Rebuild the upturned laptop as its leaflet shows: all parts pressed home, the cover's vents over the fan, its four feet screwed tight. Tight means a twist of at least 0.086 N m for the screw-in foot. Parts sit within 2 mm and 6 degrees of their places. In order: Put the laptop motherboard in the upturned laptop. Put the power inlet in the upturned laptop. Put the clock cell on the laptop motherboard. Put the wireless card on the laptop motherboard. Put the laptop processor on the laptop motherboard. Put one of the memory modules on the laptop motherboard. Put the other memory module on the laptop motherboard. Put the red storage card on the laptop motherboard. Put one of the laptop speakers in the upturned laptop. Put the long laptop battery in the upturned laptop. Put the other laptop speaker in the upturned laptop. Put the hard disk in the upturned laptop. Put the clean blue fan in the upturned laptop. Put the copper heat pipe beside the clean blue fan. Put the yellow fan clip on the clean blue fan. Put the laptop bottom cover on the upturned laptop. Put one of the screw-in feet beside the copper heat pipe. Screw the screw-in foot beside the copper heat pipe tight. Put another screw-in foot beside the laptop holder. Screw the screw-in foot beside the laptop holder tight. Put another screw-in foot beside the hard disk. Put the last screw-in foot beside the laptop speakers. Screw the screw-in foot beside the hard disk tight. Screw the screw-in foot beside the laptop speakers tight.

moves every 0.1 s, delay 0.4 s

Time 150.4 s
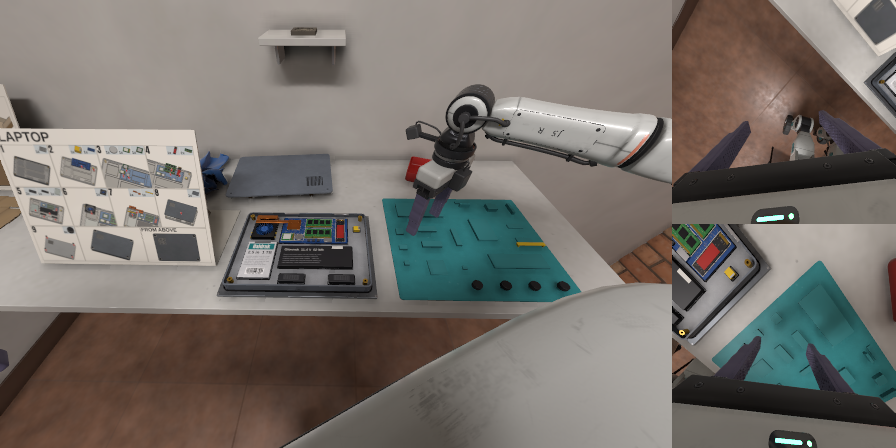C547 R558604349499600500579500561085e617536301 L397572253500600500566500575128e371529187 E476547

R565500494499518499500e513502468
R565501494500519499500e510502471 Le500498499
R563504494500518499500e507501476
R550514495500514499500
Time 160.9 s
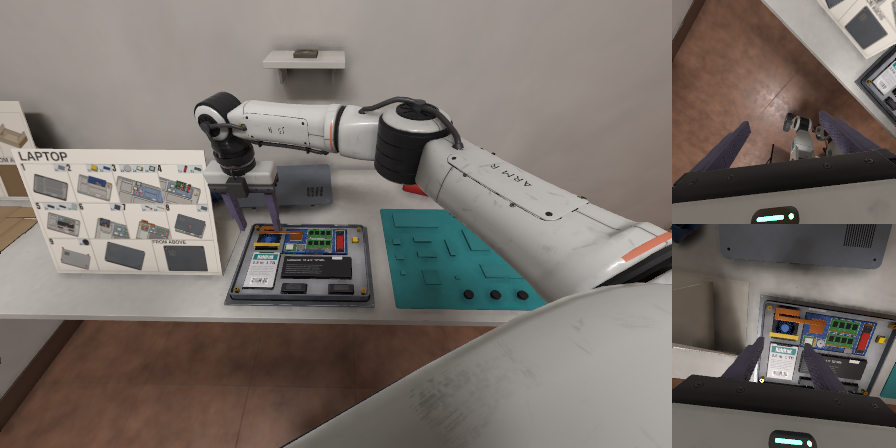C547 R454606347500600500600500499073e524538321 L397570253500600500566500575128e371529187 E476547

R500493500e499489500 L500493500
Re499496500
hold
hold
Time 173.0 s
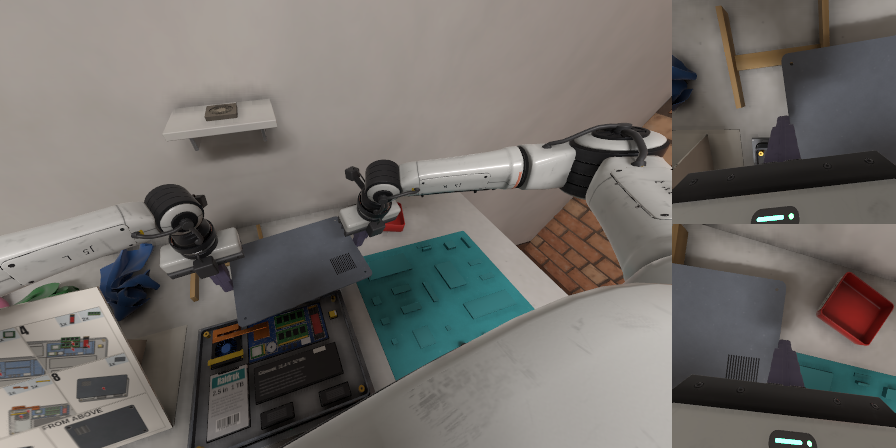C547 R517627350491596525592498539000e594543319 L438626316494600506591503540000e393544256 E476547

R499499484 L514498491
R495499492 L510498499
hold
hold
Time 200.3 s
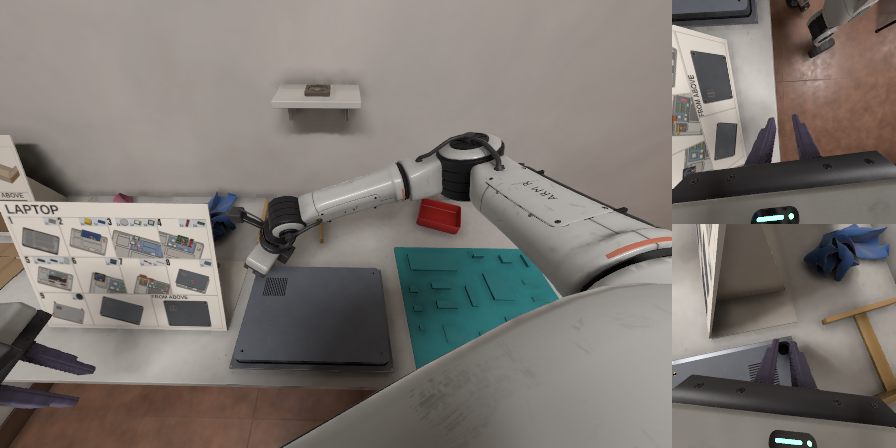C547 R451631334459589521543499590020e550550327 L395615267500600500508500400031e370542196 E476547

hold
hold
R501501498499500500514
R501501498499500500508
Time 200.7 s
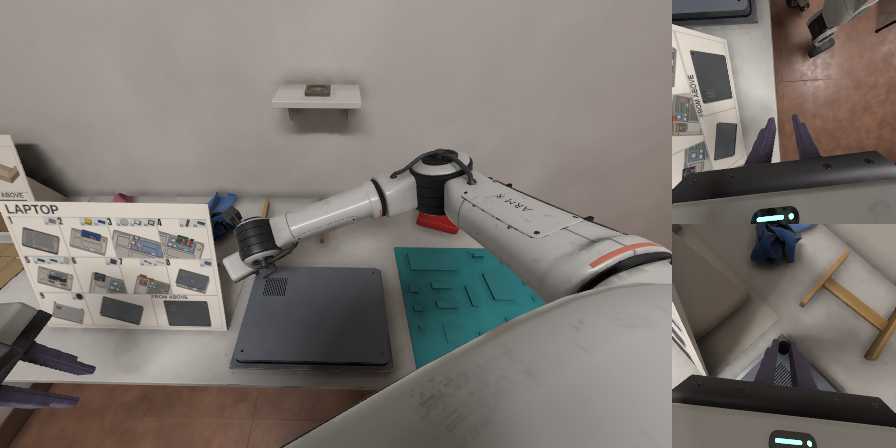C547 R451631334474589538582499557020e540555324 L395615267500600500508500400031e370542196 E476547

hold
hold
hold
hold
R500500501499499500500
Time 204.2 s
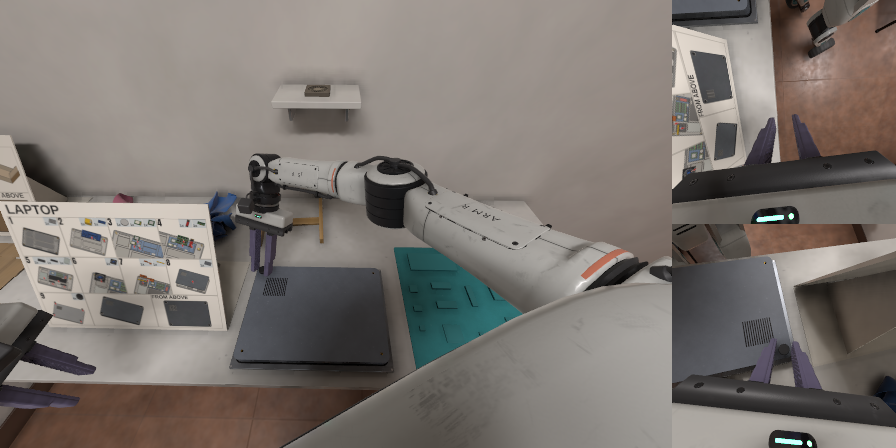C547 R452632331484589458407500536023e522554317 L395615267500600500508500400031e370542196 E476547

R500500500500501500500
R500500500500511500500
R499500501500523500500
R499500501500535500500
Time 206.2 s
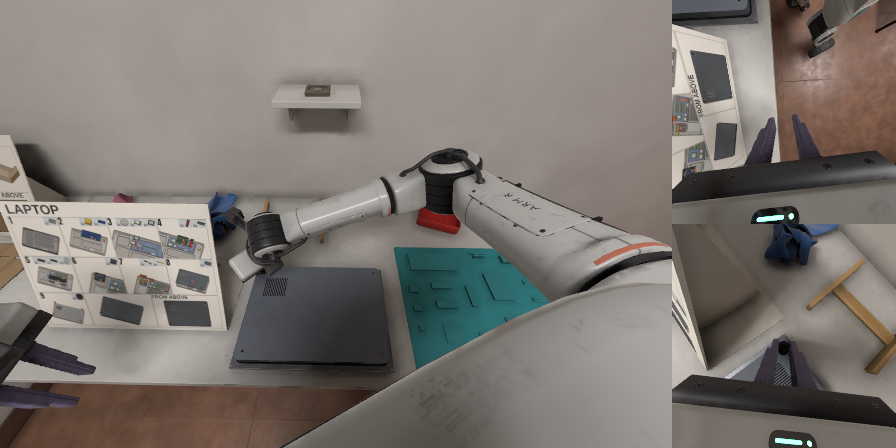C547 R451631334470589535575500566020e545555325 L395615267500600500508500400031e370542196 E476547

R501500499499500499515
R501500499499500499508
hold
hold
R500500500
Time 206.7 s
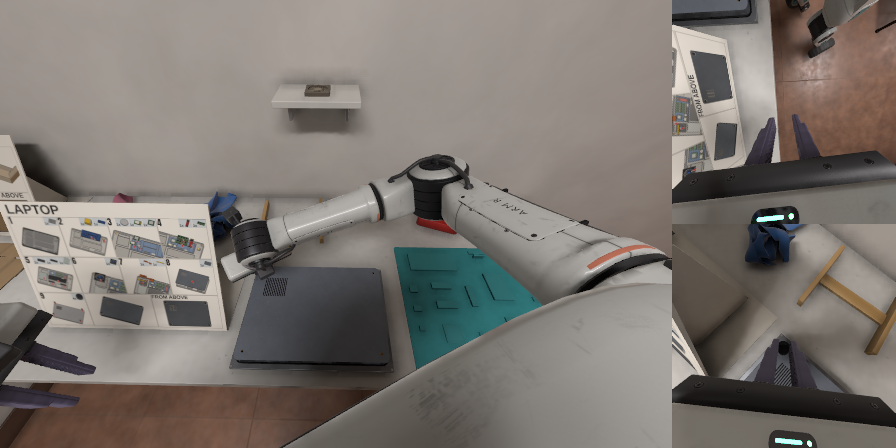C547 R451631334475589539584500554020e540556323 L395615267500600500508500400031e370542196 E476547

hold
R500500500500494500500
R500500500500483500500
R499500500500471500500e522489507
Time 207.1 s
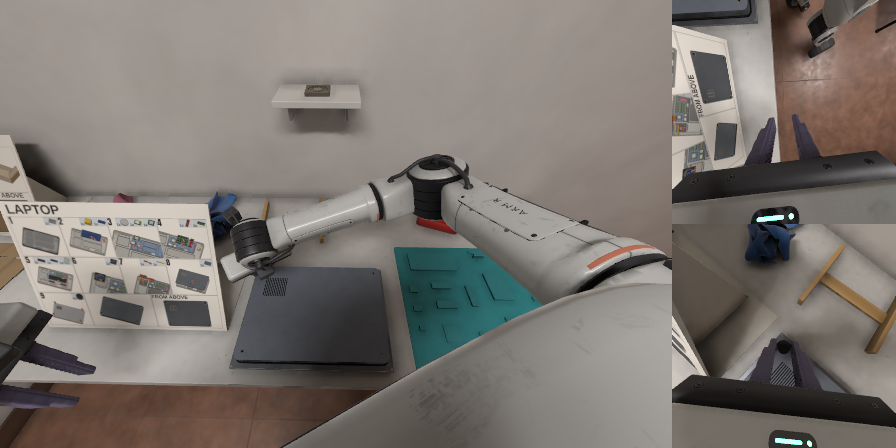C547 R451631334475589538584500554028e540556323 L395615267500600500508500400031e370542196 E476547

R499500498500461500500
R499500497500457500500e523482507
R499500498499459500500
R499499499499462500500
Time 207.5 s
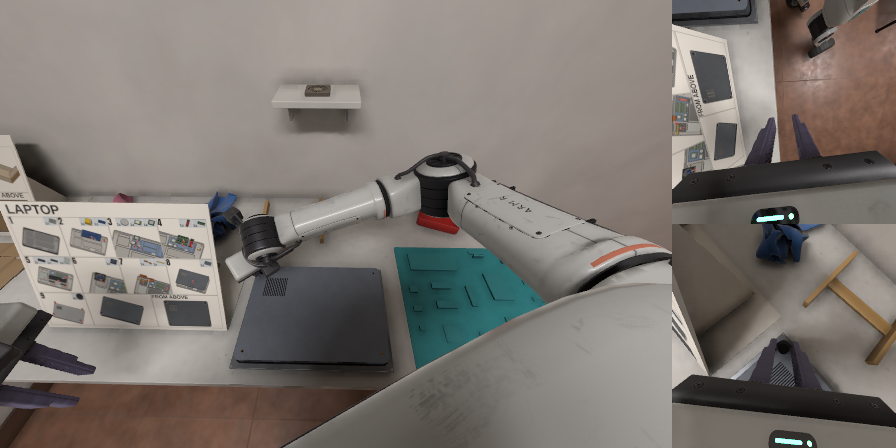C547 R451632334469589533573500568028e543556324 L395615267500600500508500400031e370542196 E476547

R500500499500463501500
R500500498500464501500
R500500498500464500500
R500500497500461500500
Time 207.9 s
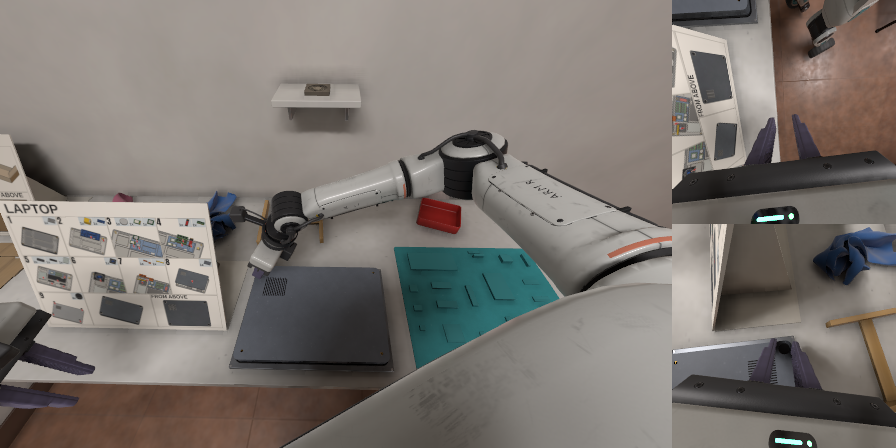C547 R451631333456589509521500598028e552549327 L395614267500600500508500400031e370542196 E476547

R501501497500459500500
R501500497500458500500
R501500498501457500500
R501500499501461500500
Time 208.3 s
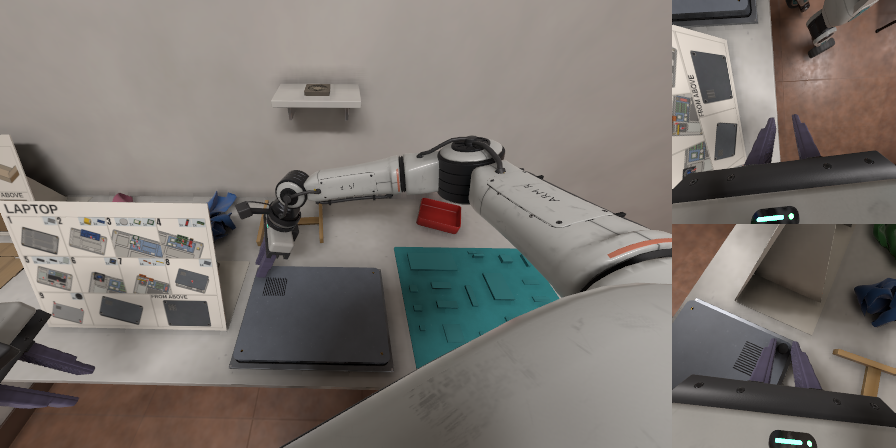C547 R451631332457589485467500594028e551551327 L395614267500600500508500400031e370542196 E476547

R501501499501470500500
R501500500501481500500
hold
hold
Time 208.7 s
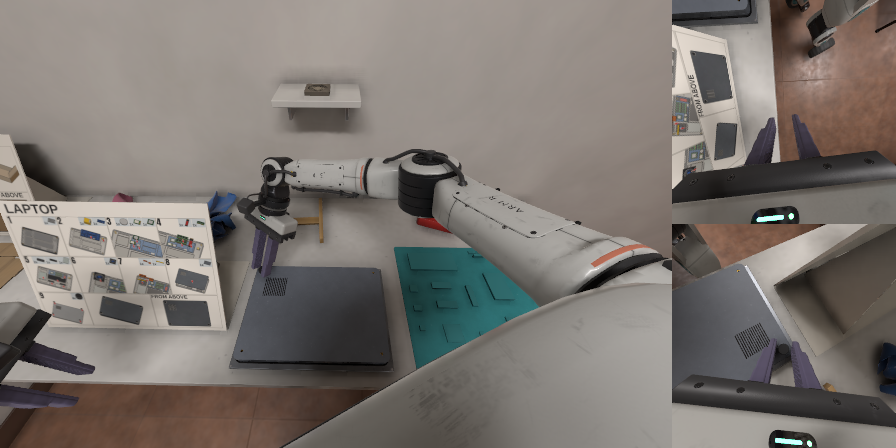C547 R451631331474589462417500556028e536555323 L395614267500600500508500400031e370542196 E476547

R501501501
hold
R500500500500500500492
hold
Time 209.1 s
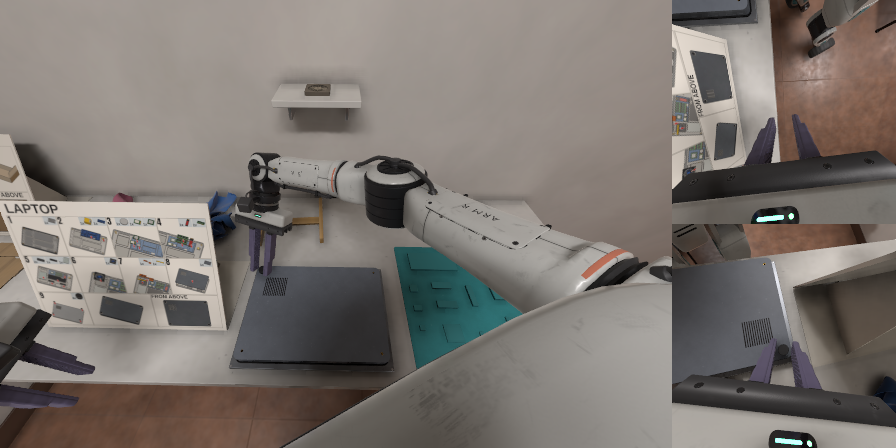C547 R451631331484589457407500536028e522554317 L395614267500600500508500400031e370542196 E476547

hold
R500500500500500500492
hold
hold
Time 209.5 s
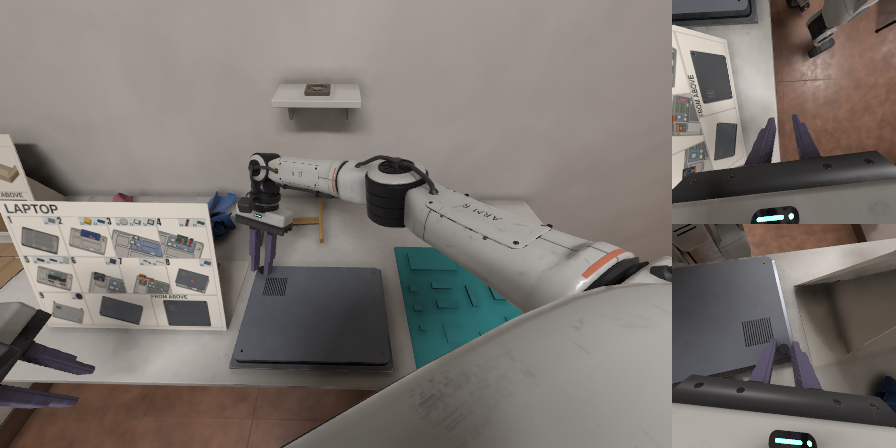C547 R452631331484589458407500536028e522554317 L395614267500600500508500400031e370542196 E476547

R500500500500500500492
R500500501500507500500
R499500501500519500500
R499501501500532500500
R499501502500541500500
R499501502500544500500
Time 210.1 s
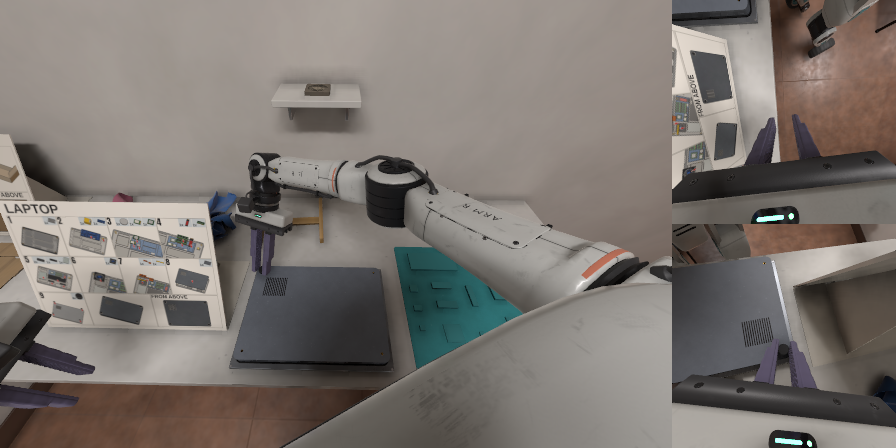C547 R451631331484589458407500536020e522554317 L395614267500600500508500400031e370542196 E476547

R500501502499542500500
R500501502499540500500
R500501502499537500500e514484504
R501501501499535500500e508491502
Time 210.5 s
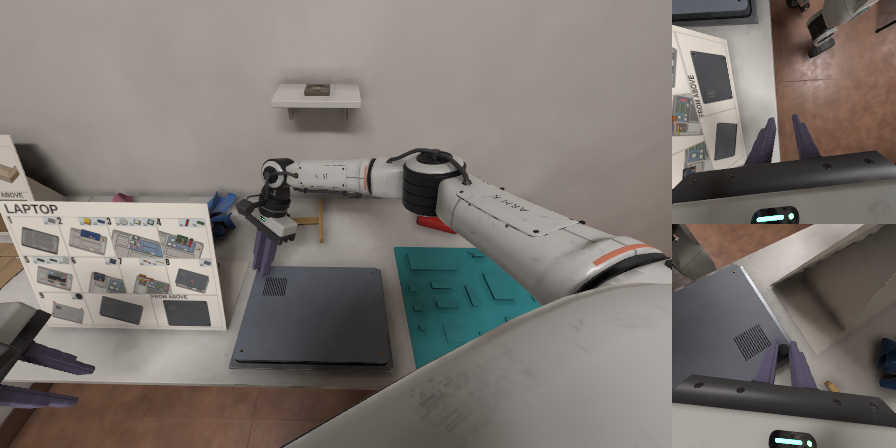C547 R451631332467589469431500572020e540554324 L395614267500600500508500400031e370542196 E476547

R501501501499535500500e505506499
R501501501499537500500
R502501501499538500500
R502501501499542499500
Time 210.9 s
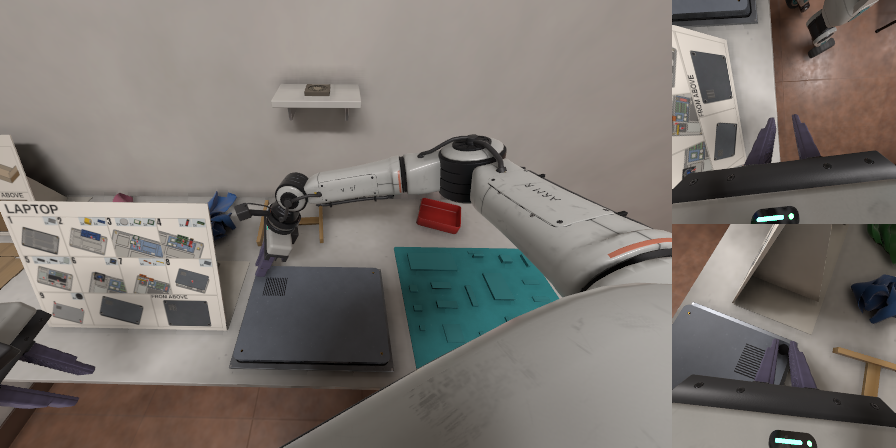C547 R450631333455589494485499599020e552550327 L395615267500600500508500400031e370542196 E476547

R502501501499544499500
R502501500499537500500
R502501500499527500500
R501501499499515500500
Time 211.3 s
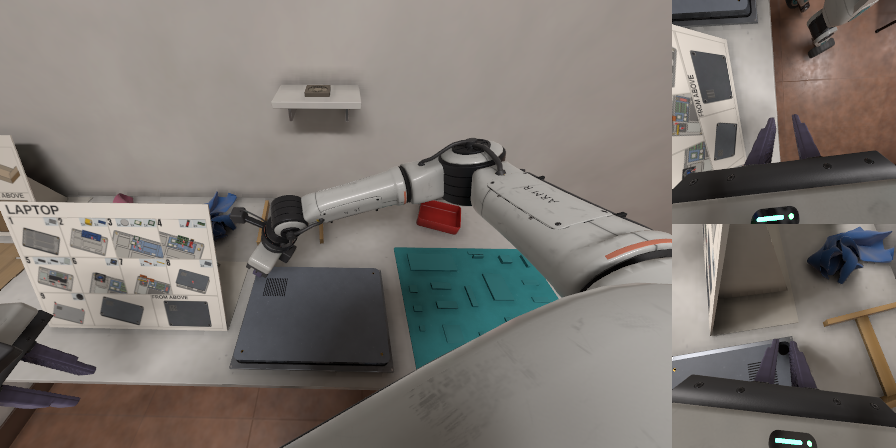C547 R450632333458589519539500592020e551552326 L395615267500600500508500400031e370542196 E476547

hold
hold
R501501499499500500515
R501501499499500500509
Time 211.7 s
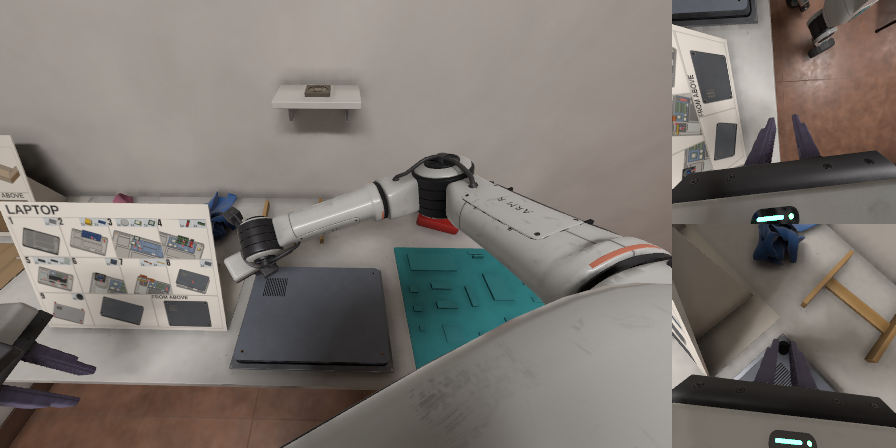C547 R451632334473589537582500558020e541556324 L395615267500600500508500400031e370542196 E476547

hold
hold
hold
hold
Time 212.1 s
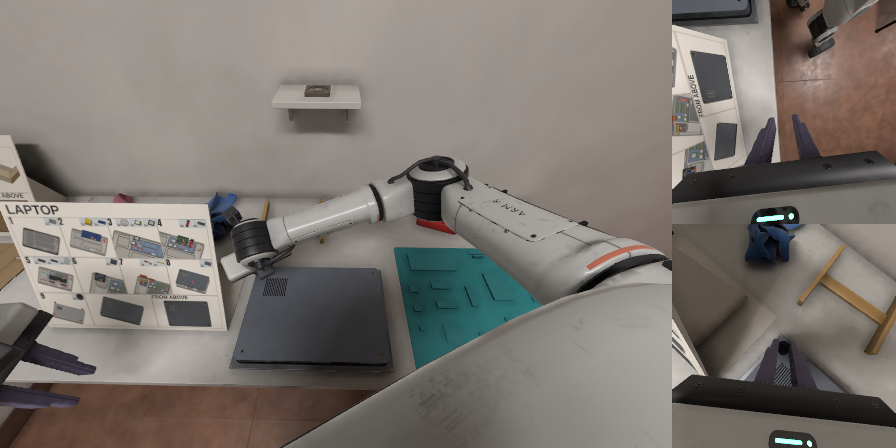C547 R451632334475589538584500554020e540557323 L395615267500600500508500400031e370542196 E476547

R500500500500498500500
R499500500500488500500
R499500499500476500500
R499500499500464500500
R499499498500457500500e525485507
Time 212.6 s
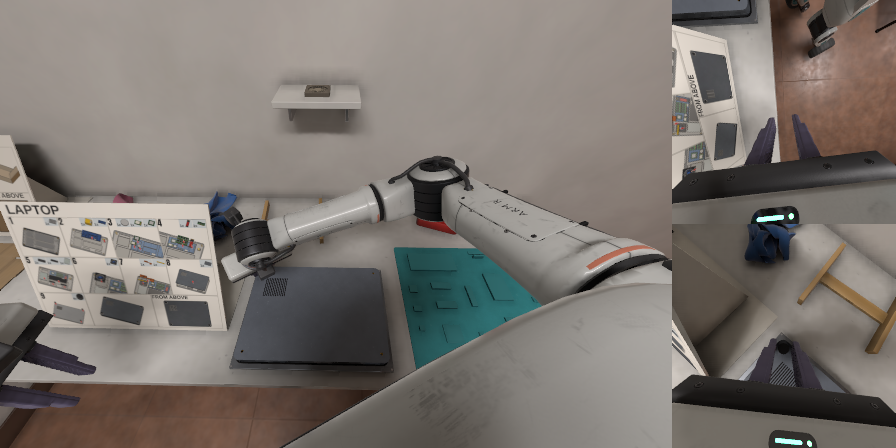C547 R451632334475589538584500554029e540557323 L395615267500600500508500400031e370542196 E476547

R499499499500458500500
R499499499500461500500e510487504
R499500498500462500500
R499499498500463501500
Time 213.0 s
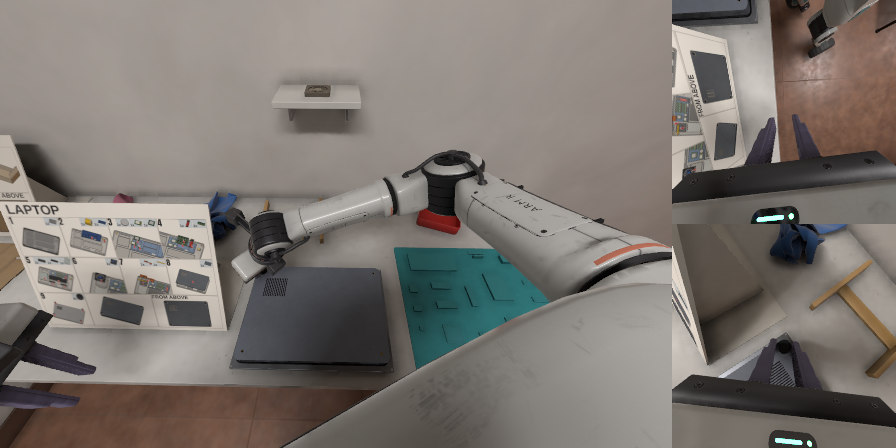C547 R451632333464589528561500579029e547555325 L395615267500600500508500400031e370542196 E476547

R500500498500463500500
R501500498500461500500
R500500497500459500500
R501500497500458500500
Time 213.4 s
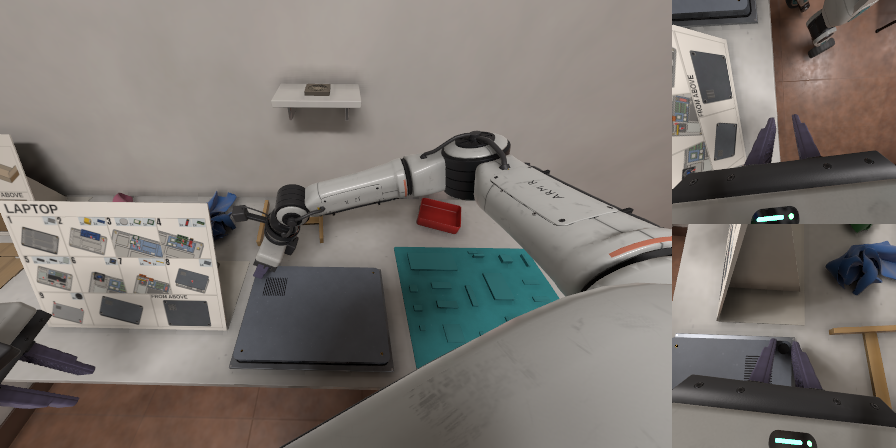C547 R451631333455589503505500600029e553549327 L395614267500600500508500400031e370542196 E476547

R501501497500457500500
R502501498500460500500
R501500499501467500500
R501500500501477500500
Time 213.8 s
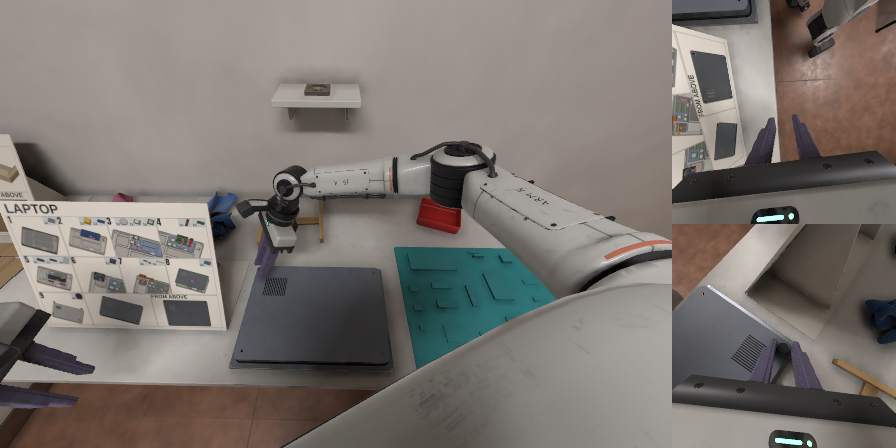C547 R451631332461589477450500586029e547553325 L395614267500600500508500400031e370542196 E476547

R501500501501489500500
hold
hold
hold
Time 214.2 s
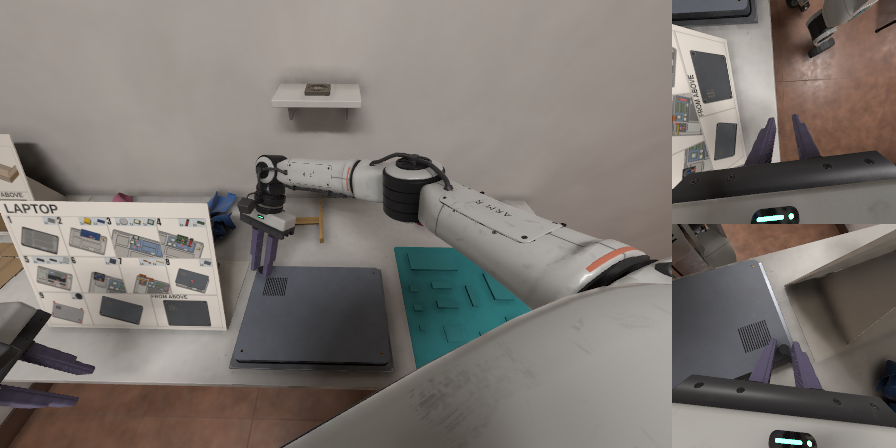C547 R451631331480589459410500544029e527555319 L395614267500600500508500400031e370542196 E476547

R500500500500500500492
hold
hold
R500500500500500500493
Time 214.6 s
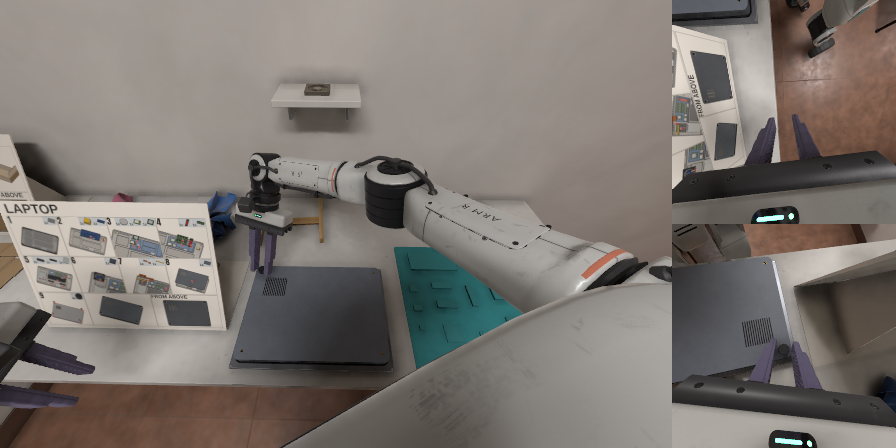C547 R452631331484589457407500535029e522554317 L395614267500600500508500400031e370542196 E476547

hold
R500500500500500500492
R500501500500505500500
R500500501500516500500
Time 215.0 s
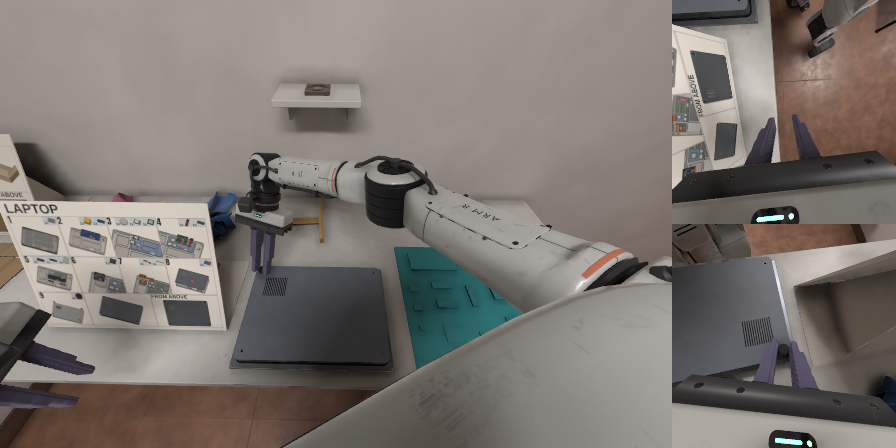C547 R452631331484589457406500535020e522554317 L395614267500600500508500400031e370542196 E476547

R499501501500528500500
R499501502500538500500
R499501502500543500500
R499501502499543500500
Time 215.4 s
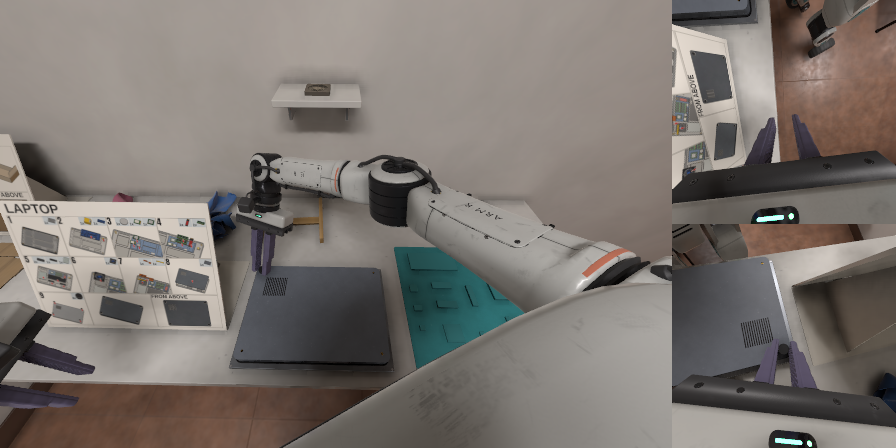C547 R451631331481589459409500541020e524555318 L395614267500600500508500400031e370542196 E476547

R500501502499541500500
R500501502499538500500
R500501502499535500500
R501501501499535500500e507504499
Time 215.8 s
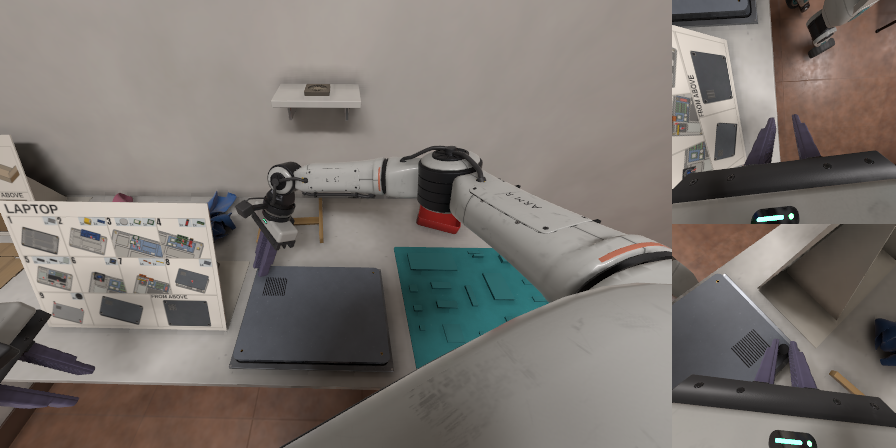C547 R451631332462589476446499584020e544554325 L395614267500600500508500400031e370542196 E476547

R501501501499537500500
R501501501499539500500
R502501501499542499500
R502501501499545499500
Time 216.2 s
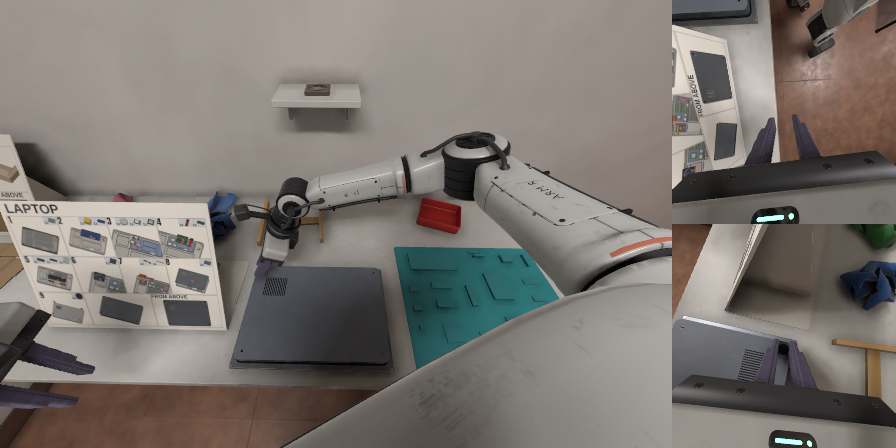C547 R450631333454589501500499600020e553549327 L395615267500600500508500400031e370542196 E476547

R502501501499539500500
R502501500499530500500
R501501499499517500500
R501501499499506500500
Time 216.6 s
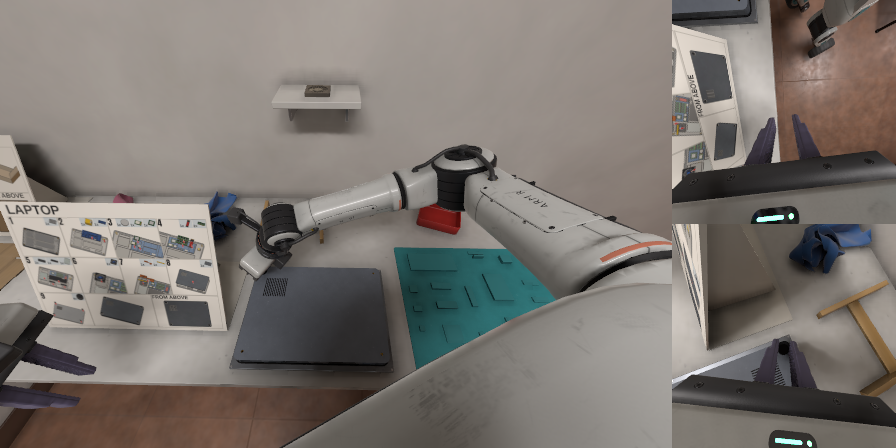C547 R451632334463589527558500581020e550554326 L395615267500600500508500400031e370542196 E476547

hold
hold
R501501499499500500515
R501501499499500500509
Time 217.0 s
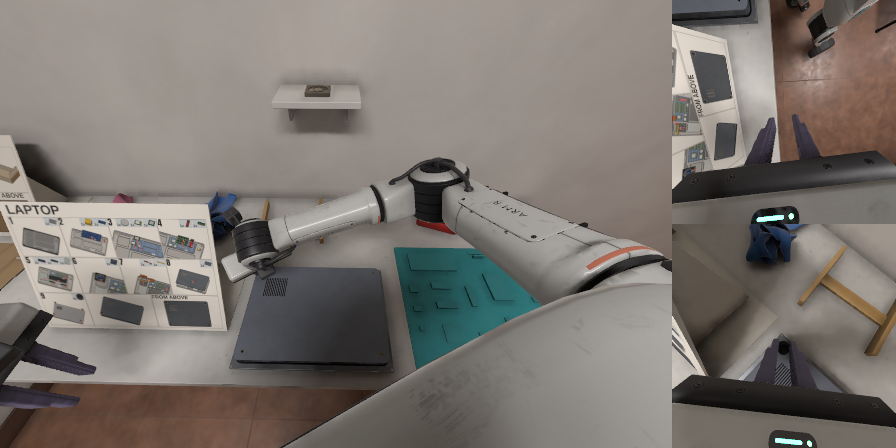C547 R451632334475589538584500555020e541558323 L395615267500600500508500400031e370542196 E476547

hold
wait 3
R499499500500496500500
R499500500500485500500
R499500499500472499500
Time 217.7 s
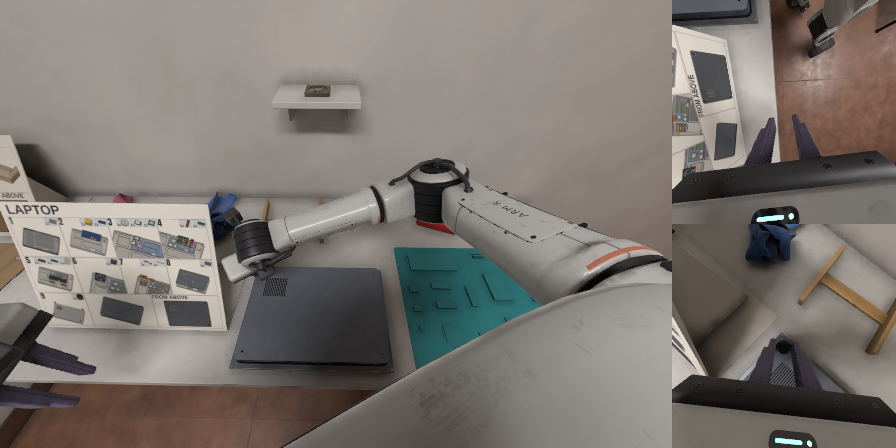C547 R451632334475589538584500555029e541558323 L395615267500600500508500400031e370542196 E476547

R499500499500461499500
R499500498499457500500
R499500498499459501500e517486505
R499500498500462501500
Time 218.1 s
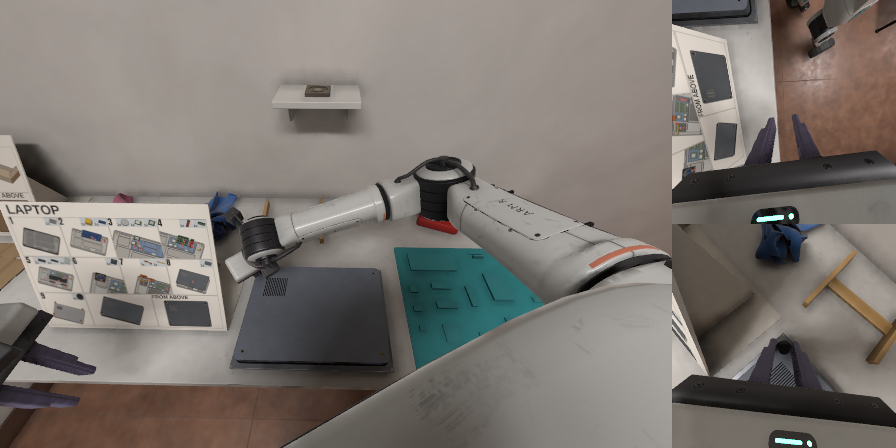C547 R451632334469589534574500567029e543557324 L395615267500600500508500400031e370542196 E476547

R500499499500463500500
R500499498500463500500
R500500498500462500500
R501501497500461500500
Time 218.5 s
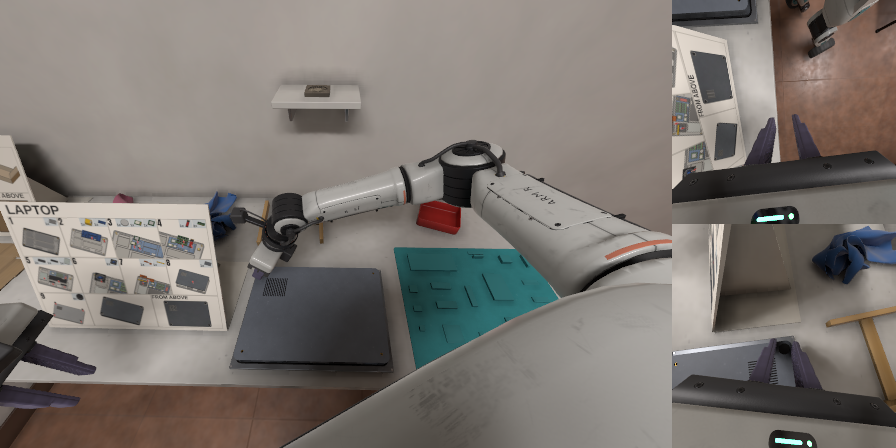C547 R451632333456589510522500598029e552552326 L395615267500600500508500400031e370542196 E476547

R501500497500459500500
R501500498500457500500
R501501498500457500500
R501501499501462500500
